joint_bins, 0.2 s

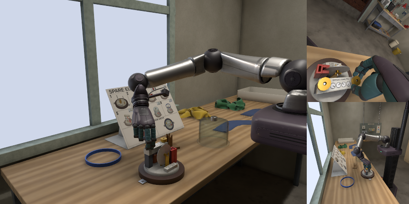R joints 9 82 76 78 -42 74 -90, 433 316 114, 0 0 -100, -84 54 0, 18, tips 15 30 124, 24 63 125, 6 63 124, -10 40 65, -21 39 58. Torso joints 735. Base. Camera -126 844 439, 69 -69 -21, -71 -71 -2

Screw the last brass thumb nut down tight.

134 125 126 137 129 112 146 4 129 133 126 128 126 127 128 126 127 128 128 127 128 129 127 128 128 128 128
